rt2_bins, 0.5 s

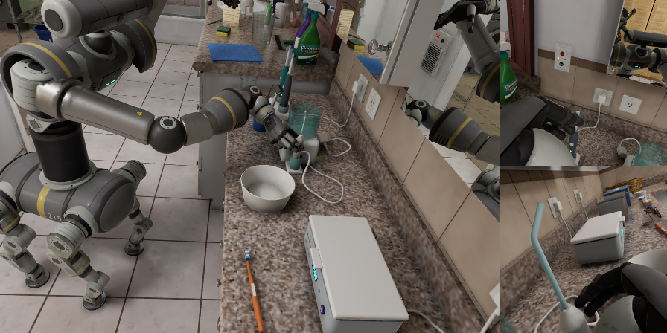R 866 68 104, 82 22 -53, 26 -97 0, 40, tips 13 13 104, 19 65 106, 5 65 105, -8 34 53, -18 33 48. L 542 243 415, 60 -44 -66, -57 -82 2, 81, tips 13 10 103, 18 -89 104, 3 -89 105, -11 -90 102, -24 -88 86. Camera 925 -796 626, -18 78 -59, 95 29 10

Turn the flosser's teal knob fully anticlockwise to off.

0 119 126 130 128 128 128 102 128 125 128 128 132 128 128 132 128 128 128 130 128 128 129 128 128 128 128 128 128 0 128 128 128 128 128 128 128 128 128 128 128 128 128 128 128
